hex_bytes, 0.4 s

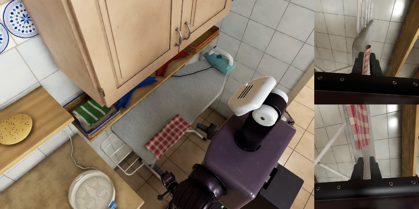R 248 1237 715, -79 17 59, -8 -98 17, 14. L -22 1237 440, -60 17 78, -12 -99 12, 13. Base. Camera 2140, -1 81 58, 100 2 0

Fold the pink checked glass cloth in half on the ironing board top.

8187DE7C27F07EFA8AD478357FA7E8800800800D74800800800
